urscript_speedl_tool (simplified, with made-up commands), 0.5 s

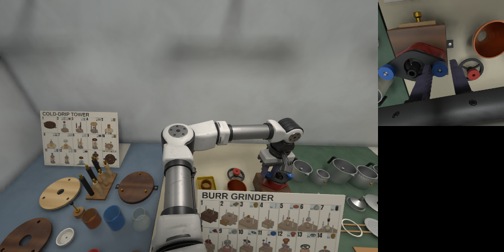R 323 554 419, 0 100 1, -100 0 -10, 31. Base. Camera 1482, 0 60 80, 100 0 0

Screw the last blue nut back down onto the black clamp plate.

speedl(in_tool([0.000, 0.000, -0.001, 0.00, 0.00, -2.09]), a=5)
rq_move(184)
set_base([0.000, 0.000, 0.000])
